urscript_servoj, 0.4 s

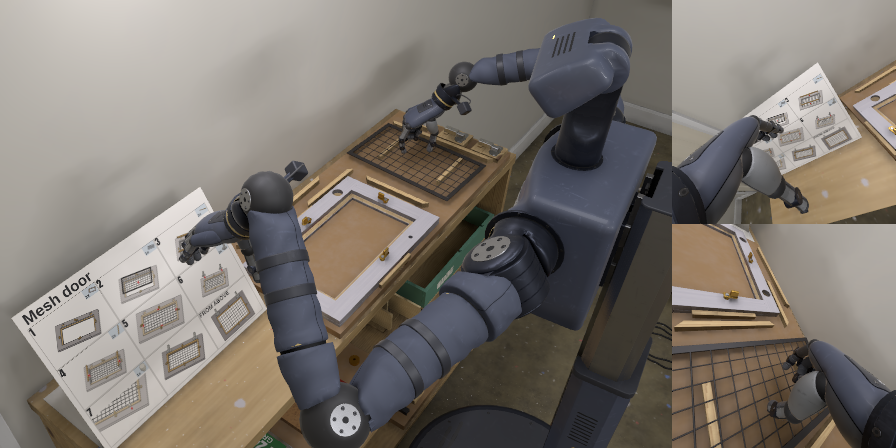R joints 94 81 -113 101 104 -37 -27, 497 -393 930, 0 0 -100, 80 60 0, 34, tips 15 13 125, 15 80 125, 6 44 74, -10 40 66, -21 39 60. L joints 55 70 -21 116 72 -97 32, 481 374 1168, 0 0 -100, -100 0 0, 96, tips 15 12 123, 21 -106 124, 4 -106 125, -13 -107 122, -28 -104 102. Torso joints 727. Base. Camera -81 951 1954, 39 -64 -66, -85 -52 0
servoj([1.6396, 1.4178, -1.9643, 1.7580, 1.8108, -0.6470, -0.4723]) # right
rq_move(165) # right
set_thumb([0.015, 0.013, 0.125]) # right
set_index([0.015, 0.080, 0.125]) # right
set_middle([0.006, 0.044, 0.074]) # right
set_ring([-0.010, 0.040, 0.066]) # right
set_little([-0.021, 0.039, 0.060]) # right
servoj([0.9602, 1.2260, -0.3579, 2.0236, 1.2644, -1.6915, 0.5505]) # left
rq_move(0) # left
set_thumb([0.015, 0.012, 0.123]) # left
set_index([0.021, -0.106, 0.124]) # left
set_middle([0.004, -0.106, 0.125]) # left
set_ring([-0.013, -0.107, 0.122]) # left
set_little([-0.028, -0.104, 0.102]) # left
set_torso([0.727])
set_base([0.000, 0.000, 0.0000])

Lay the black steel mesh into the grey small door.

servoj([1.5816, 1.3880, -1.9907, 1.7237, 1.8330, -0.5683, -0.5132]) # right
rq_move(166) # right
servoj([0.9522, 1.2300, -0.3561, 2.0266, 1.2645, -1.6849, 0.5516]) # left
set_torso([0.728])
set_base([0.000, 0.000, -0.0002])
